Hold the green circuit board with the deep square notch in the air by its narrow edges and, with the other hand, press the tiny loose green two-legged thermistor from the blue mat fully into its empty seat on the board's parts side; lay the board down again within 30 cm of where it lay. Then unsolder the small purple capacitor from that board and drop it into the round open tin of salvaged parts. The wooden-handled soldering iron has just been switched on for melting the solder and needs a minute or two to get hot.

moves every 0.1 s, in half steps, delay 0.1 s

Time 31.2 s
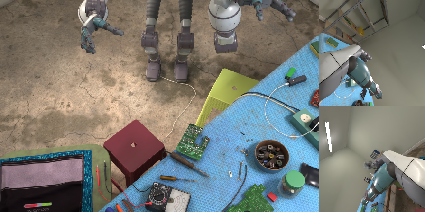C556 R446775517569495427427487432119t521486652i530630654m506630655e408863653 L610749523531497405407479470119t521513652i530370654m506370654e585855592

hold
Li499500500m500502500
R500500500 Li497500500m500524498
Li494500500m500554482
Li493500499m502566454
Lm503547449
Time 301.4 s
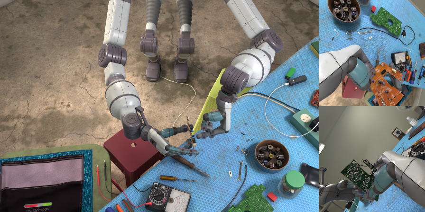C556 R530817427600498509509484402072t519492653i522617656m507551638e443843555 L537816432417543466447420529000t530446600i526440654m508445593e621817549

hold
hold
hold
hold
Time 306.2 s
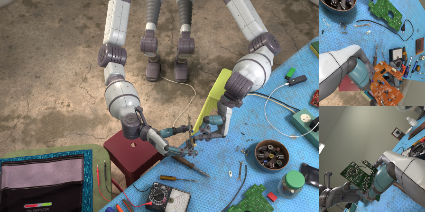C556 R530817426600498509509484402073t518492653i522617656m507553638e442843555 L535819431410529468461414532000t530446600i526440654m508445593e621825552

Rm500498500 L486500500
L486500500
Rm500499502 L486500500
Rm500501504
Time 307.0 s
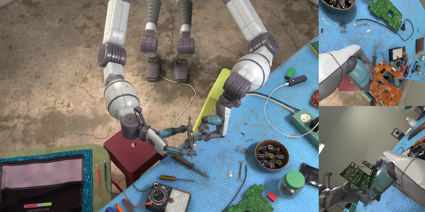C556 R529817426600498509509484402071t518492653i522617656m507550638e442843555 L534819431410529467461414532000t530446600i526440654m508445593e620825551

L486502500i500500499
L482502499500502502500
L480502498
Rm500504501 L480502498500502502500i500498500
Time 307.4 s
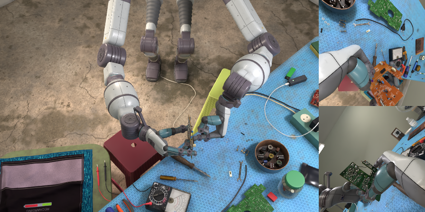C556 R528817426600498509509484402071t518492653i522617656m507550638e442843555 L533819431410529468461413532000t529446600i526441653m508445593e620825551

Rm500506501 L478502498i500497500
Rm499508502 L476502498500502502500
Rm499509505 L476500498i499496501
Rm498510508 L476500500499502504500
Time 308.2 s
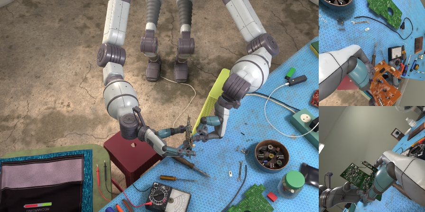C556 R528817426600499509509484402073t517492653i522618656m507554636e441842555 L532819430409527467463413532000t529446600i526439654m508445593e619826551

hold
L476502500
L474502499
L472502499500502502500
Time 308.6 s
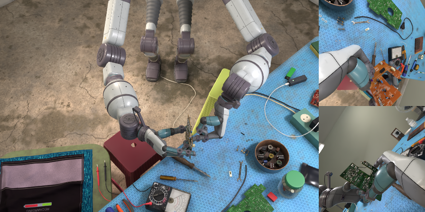C556 R527817426600499509509484402073t517492653i522618656m507554636e441842555 L532819430409527467463413532000t529446600i526439654m508445593e619826551

L470502499i499496501e487498492
Rm500498503 L470502499e487496492
Rm500496501 L468502498500504502500
Rm500494500 L466502498
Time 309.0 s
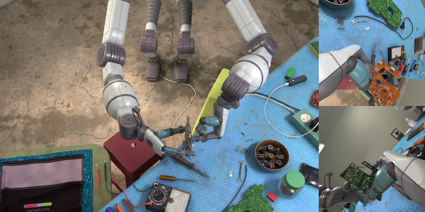C556 R527817426600499509509484402072t518492653i522617656m507552636e441842555 L531819430409526467463413532000t530446600i525438654m508445593e619825551

Rm499496501 L466502498
Rm500501504
Rm500508508
Li500498500
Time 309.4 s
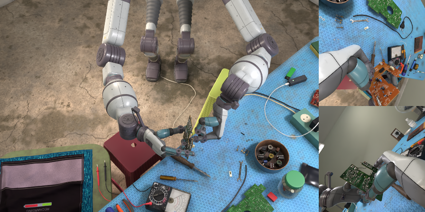C556 R527817426600499509509484402069t518492653i521618655m507544633e441842555 L531819430409526467463413532000t530446600i525437655m508445593e618825551

hold
hold
L469500501498504512500
L469500501496506522500
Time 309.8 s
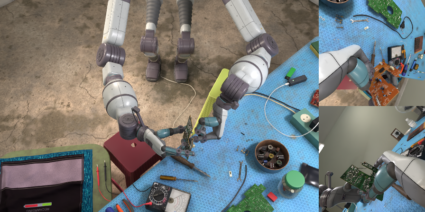C556 R527817426600499509509484402069t517492653i521618655m508545633e441842555 L530819430409525467464412532000t530446600i525437655m508445593e618826551

L470502499497508526500
L468500498498508524500i499498500
L467498500497506516500
hold
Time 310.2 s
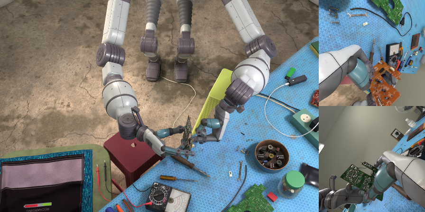C556 R526817426600499509509484402069t517492653i521618655m508545633e441842555 L530819430405511470479408534000t530446600i525438654m508445593e618832554

Li499496501
hold
L467498500
hold
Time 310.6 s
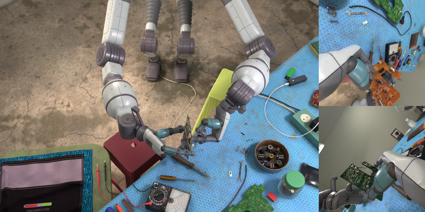C556 R526817426600499509509484402069t518492653i521618655m508545633e441842555 L531819430405509470480408535000t530446600i525438654m508445593e618832554

hold
L465496502
L464496500500504502500
L462496499i499496501
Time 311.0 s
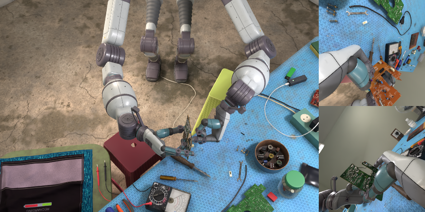C556 R526817426600499509509484402069t518492653i521618655m508545633e441842555 L530818430405509470480408535000t529446600i525438654m508445593e618832554

L460496499
L459496501
Rm499510507 L459496501
Rm499511509 L459496501
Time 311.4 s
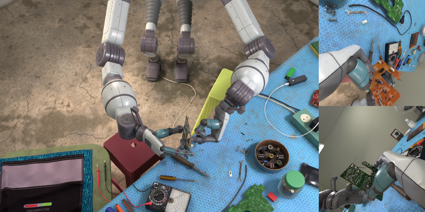C556 R526817425600499509509484402069t518492653i521618655m508545633e440842555 L530818429405509470480408535000t530446600i525438654m508445593e617832553

Rm499512510 L458496499
Rm499512510
hold
Rm500512510
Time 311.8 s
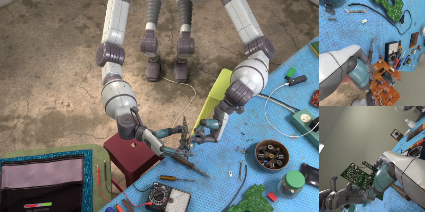C556 R525817425600499509509484402069t519493653i522618656m507546631e440842555 L529818429405509470480408534000t530446600i525438654m508445593e617832553

Li499495501
hold
hold
L458498499500500500500i499494501
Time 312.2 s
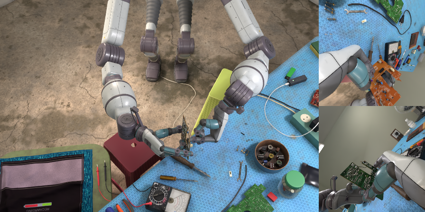C556 R525817425600499509509484402069t520493654i523618656m507547631e440842555 L529818429405509470480408535000t529446600i526439654m508445593e617832553

L454498498500496500500
Rm500504506 L456500498500494498500i499496500
Rm500505507 L456500498500494498500
Rm501506507
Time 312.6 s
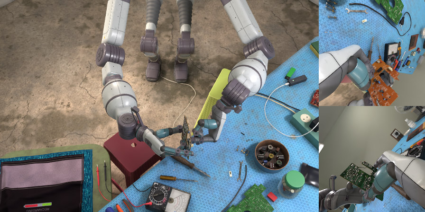C556 R526817425600499509508484402070t520492653i523617656m505548630e440842555 L527818428407511464476409533000t529446600i525438654m508445593e616831553

Rm501510510 L462498499i499495501
Rm498512510 L464496500498502502500
hold
L463498502500504502500
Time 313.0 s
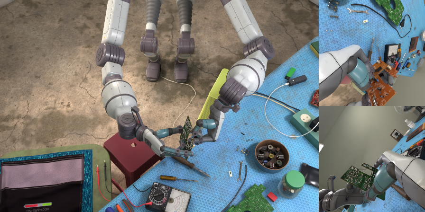C556 R526817425600500508508484402070t518493653i521617656m508548629e440842555 L527818428408512462474409532000t530446600i525437654m508445593e616832553

hold
L465498500
L471498501
L480498500
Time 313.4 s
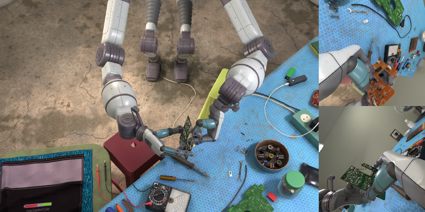C556 R526817425600500508508484402070t518493653i522617656m507548629e440842555 L527819428408512462474409532000t530446600i525437654m508445593e616831553

L486498499
L490500498
L492500499e501496496
L494500499
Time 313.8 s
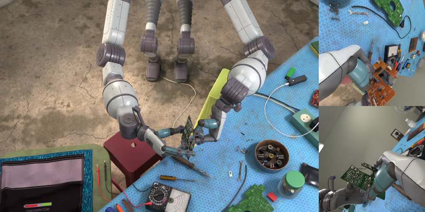C556 R528817426600499509508484402070t518494654i522619655m507549630e441842555 L529818428408512463475409532000t530446600i525437654m508445593e617831553

Rm500502505 L494498499
L494498501
Rm500499504 L496498501
L496500499
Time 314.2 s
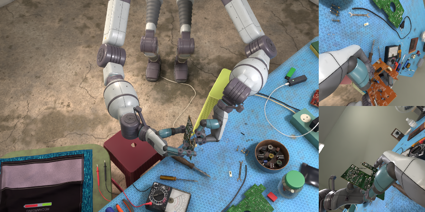C556 R529817426600499509508484402070t518494654i521618655m507550632e442843555 L530819428408512463475409532000t530446600i525437654m508445593e619831553

Rm500501504
Rt502531503m500504506
hold
hold
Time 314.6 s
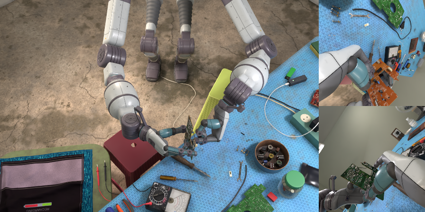C556 R529817426600499509508484402069t519494654i521619655m509548633e442843555 L531819428408512463476409533000t530446600i525438654m508445593e619831554

L492498499
L496498497
L499500496
L501500496
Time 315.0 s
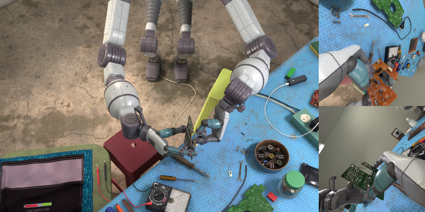C556 R529817426600498509508484402069t519494654i522619655m509549633e442843555 L532819428408511463476409533000t530446600i525438654m508445593e619831554

L501500496
L502500498i499493501
L504498499
L504498501
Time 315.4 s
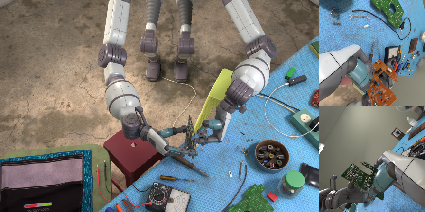C556 R530817426600498509509484402069t519495654i522619655m509549634e443843555 L533818427408511463476409533000t530446600i525437655m508445593e619831554

L504500501
Rm498505506 L506500501
Rm498509508 L508500501i499495501
Rm497511509 L508500501
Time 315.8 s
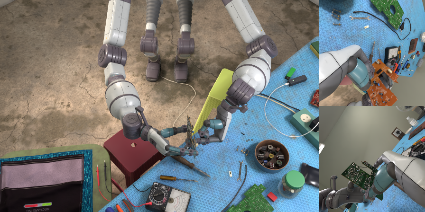C556 R530817426600498509509484402059t519501655i522609657m508551637e442843555 L534818428408511463476409533000t530446600i525436655m508445593e620831554

Rm498510508 L502500502
Rm500506506 L499498504
Rm501500503 Li500499500
Li500499500
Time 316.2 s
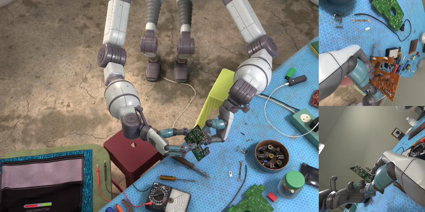C556 R530817426600498509508484402032t522521657i523586657m506560644e442843555 L535818428408511463476409533000t530446600i525435655m508445593e621831555

hold
Li500498500
hold
hold
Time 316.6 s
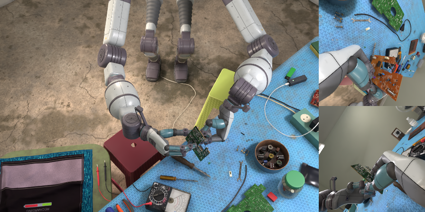C556 R530817426600498509508484402031t522522657i524586657m507559644e442843555 L536819428408512463476409533000t530446600i525437655m508445593e621831555

R507502505 L500500502500502500500i499498500
R509504508500502498500 L501502504498504498500
R512506510498502498500 L503502505498504498500
R512508512498502498500 L505504507499504496500
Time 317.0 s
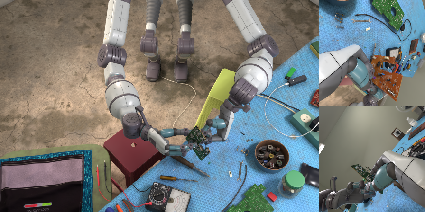C556 R530817427600498508507483402030t522522657i524585657m507559644e442845556 L536819429407512465475409533000t530446600i525437654m508445593e622831555

R514510513497504495500 L506504509499506496500
R514510515497506495500 L506504509497508495500
R515512517497506495500 L508506512497508493500
R517512517497504495500 L508506514497508493500
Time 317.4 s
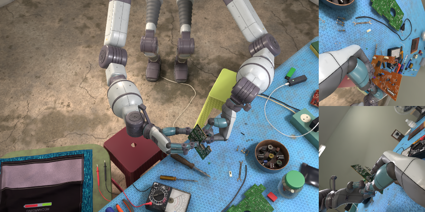C556 R532818429600496504503481402030t522522657i524585657m507559644e443850560 L538820431406515468473410536000t530446600i525437654m508445593e624831556

R519514520495504495500 L510506514497508493500
R520514522495506493500 L512506514497508491500
R520516522495508493500 L511506516497510491500
R520514522495508493500 L511506516497510491500
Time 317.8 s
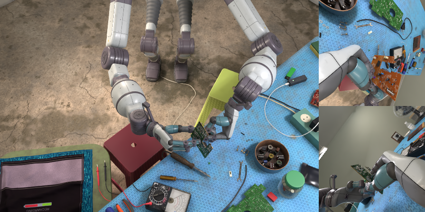C556 R536821434600492499497477403031t522522657i524585657m507559644e446858564 L542822435406521474469413539000t530446600i525437655m508445593e627830558

R520516522495506493500 L513508517496510491500i500499500
R522516524495506493500e519532528 L513508517496510491500i500499500
R522516524495508493500e521532528 L513508517497510491500i500499500
R520516524495508495500e529534530 L513506517497510491500i500500499
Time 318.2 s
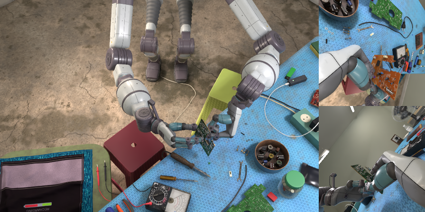C556 R539823438599488495491474404030t522522657i524585657m507559644e449864570 L545824438406527478466416543000t530446600i525437654m508445593e630829560

R522516522495508493500e537534531 L513506517496510491500
R522514522495508493500e539532529 L513506517496510491500
R520516522495506493500 L511506516496508491500i500499500
R519514520495506495500 L509506516497508491500
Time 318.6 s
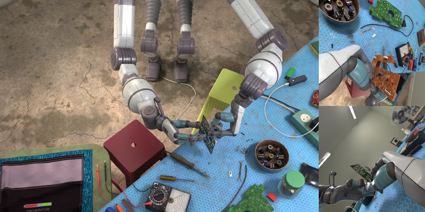C556 R543826442598483489484470406030t521522657i524585657m507559644e456871577 L549827442407534484463420547000t530446600i525438654m508445593e634828562

R519514518497506495500 L509506516497508491500
R519514518497506495500e528522523 L510506514497508493500
R517512517497506495500e525518521 L508504514497508493500
R516512515497504495500e525514519 L506504511497508493500
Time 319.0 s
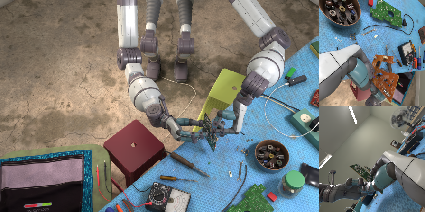C556 R545828446597480485479469407030t522522657i524585657m507559644e461876582 L551828445408538487461423550000t530446600i525438654m508445593e636828564

R514508513497504495500e523512516 L504504511497506495500
R514508511497504495500e520510514 L504504511499504496500
R513508508e514508511 L503504509499504496500
R509504506498502498500e511504506 L501502506498504498500i499499500
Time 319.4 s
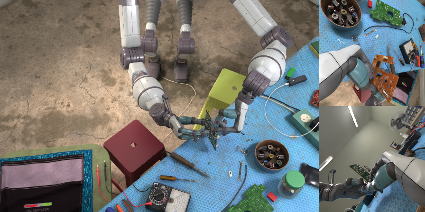C556 R547830448596477482475467409030t521522657i524585657m507559644e464878585 L553829447410542489459425553000t530446600i525438654m508445593e638827565

hold
R506500501 L498500502500502500500
hold
Li500498500
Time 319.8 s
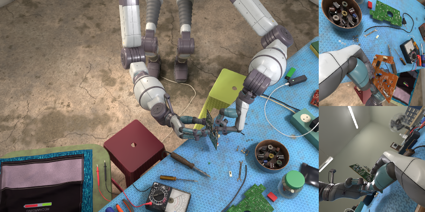C556 R548830449595476481474467409030t521522657i524585657m507558644e465878585 L554830447410543490459426554000t530446600i525438654m508445593e639827565

hold
R502502498 L494502499502500500500
R502506498504498499500e489498496 L494504499504500501500
R503508496506498499500e477496492 L494508497506500499500i499498500
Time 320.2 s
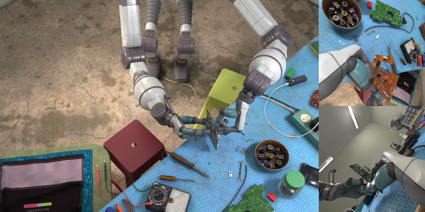C556 R548830448595476481474467409030t522522657i524585657m507558644e464878585 L554830447410543491459426553000t530446600i526438654m508445593e638827565

R503510496508500499500e475496491 L494510497508500499500
R505510495508500499500e481494495 L494508497508500499500
R503510496508498499500e485494493 L494508497508500499500
R503508496506498499500e489496494 L494508497
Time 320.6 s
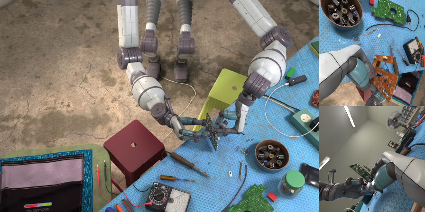C556 R548832448595477480474473407030t521521657i524585657m507558644e459877584 L554832447410544492458423549000t530446600i525437654m508445593e636826563

R503508496504500499500m500490491e491498496 L496508497504502499500
Rm501488490e496498497
R504502499m501488490 L496500499502500500500
Rm501495496 Li500499500
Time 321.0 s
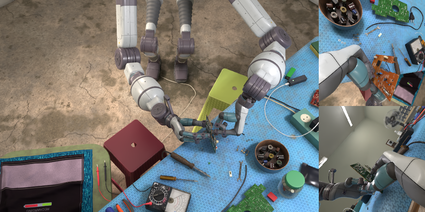C556 R548834447595477480475476406023t521523657i524586657m508548635e458877583 L553833446411545494458422547000t530446600i526439654m508445593e635826562

R500500500m500502501
Rm499509507
Rm499511509
R500500500m500512509
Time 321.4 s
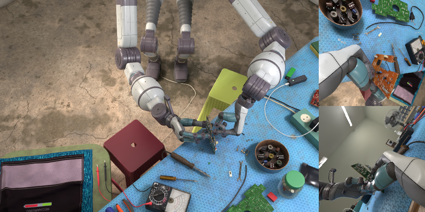C556 R548834447595477480474476406024t521524657i523586657m507551637e458877583 L553833446411544494458422546000t529446600i526439654m508445593e635826562

R500502500m501511508 L500502500
R502504500m500506505 L498504500
R502504500m500499500 L498506500
R502504500m500491494 L498506502
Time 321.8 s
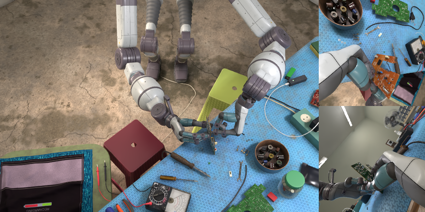C556 R548834447595477480474476406029t521524657i524587657m507560643e458877584 L553833446411544494458422546000t529446600i526440654m508445593e635826562

Rm500488491
hold
Rm500501500 L500502500
L502502500
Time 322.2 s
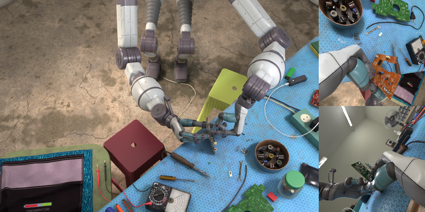C556 R548835447595477480474476406023t521524657i524586657m507548635e459877584 L553834446411544494458422546000t529446600i526440654m508445593e635826562

L506500501
L506500501i499497501
L504498501i499498501
Li500501500
